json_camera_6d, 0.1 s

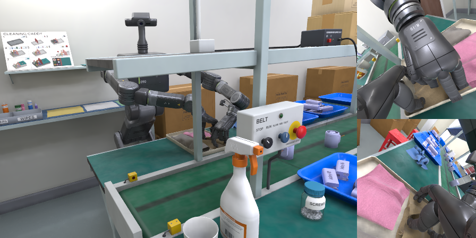R 163 95 1262, 10 98 18, 88 -17 44, 51, tips 15 12 124, 24 78 126, 6 78 125, -10 40 66, -21 39 60. L 204 114 1192, 3 95 30, 83 -19 52, 45, tips 15 -17 124, 24 -77 125, 7 -77 125, -10 -40 66, -21 -40 59. Base. Camera 461, -5 -96 -27
{"right": {"position": [0.163, 0.095, 1.262], "rotation": [-0.463, -0.111, 0.879, 0.880, -0.170, 0.443], "gripper": 0.051, "thumb": [0.015, 0.012, 0.124], "index": [0.024, 0.078, 0.126], "middle": [0.006, 0.078, 0.125], "ring": [-0.010, 0.040, 0.066], "little": [-0.021, 0.039, 0.060]}, "left": {"position": [0.204, 0.114, 1.192], "rotation": [-0.553, -0.234, 0.800, 0.833, -0.186, 0.522], "gripper": 0.045, "thumb": [0.015, -0.017, 0.124], "index": [0.024, -0.077, 0.125], "middle": [0.007, -0.077, 0.125], "ring": [-0.010, -0.040, 0.066], "little": [-0.021, -0.040, 0.059]}, "base": [0.000, 0.000, 0.000]}

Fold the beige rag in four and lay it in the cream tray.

{"right": {"position": [0.164, 0.095, 1.263], "rotation": [-0.464, -0.111, 0.879, 0.880, -0.170, 0.443], "gripper": 0.037, "thumb": [0.016, 0.024, 0.123], "index": [0.023, 0.073, 0.125], "middle": [0.006, 0.072, 0.124], "ring": [-0.010, 0.040, 0.064], "little": [-0.021, 0.039, 0.058]}, "left": {"position": [0.204, 0.115, 1.192], "rotation": [-0.553, -0.234, 0.800, 0.833, -0.186, 0.522], "gripper": 0.029, "thumb": [0.016, -0.027, 0.123], "index": [0.023, -0.071, 0.125], "middle": [0.007, -0.072, 0.124], "ring": [-0.010, -0.040, 0.063], "little": [-0.021, -0.040, 0.057]}, "base": [0.000, 0.000, 0.000]}
